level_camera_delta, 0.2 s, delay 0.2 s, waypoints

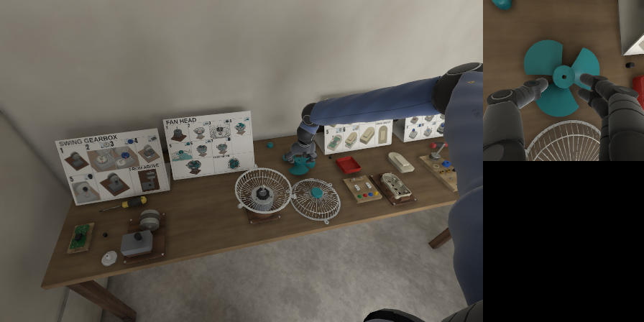R 297 834 846, 12 93 34, 99 -14 3, 57, tips 0 -40 176, 15 39 178, -15 39 178. Base. Camera 891, 0 71 71, 100 0 0

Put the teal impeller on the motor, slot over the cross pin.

R502514504500499500496t500504500i500496500m500496500 B500500500
